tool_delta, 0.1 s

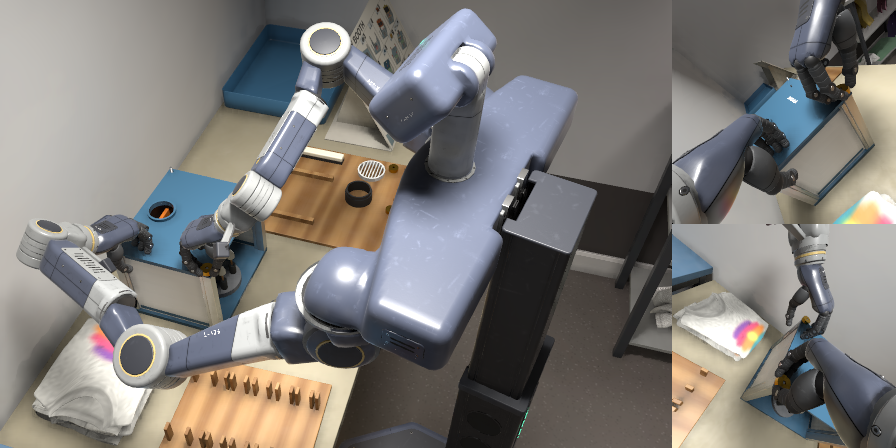R -249 1042 885, 0 100 -1, -96 0 26, 13, tips 16 33 124, 23 58 124, 6 64 126, -10 43 56, -22 41 51. L -391 1049 921, 11 97 19, -53 22 -81, 34, tips 15 -22 124, 21 -71 125, 4 -71 125, -12 -72 121, -27 -73 109. Base. Camera 2055, 0 72 69, 100 0 0

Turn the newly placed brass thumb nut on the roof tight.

R500500501500500500487t499522492i498494498m500485493r500500500l501499501 L500503507498501500499t500500500i500500501m500501501r500500500l500500500 B500500500
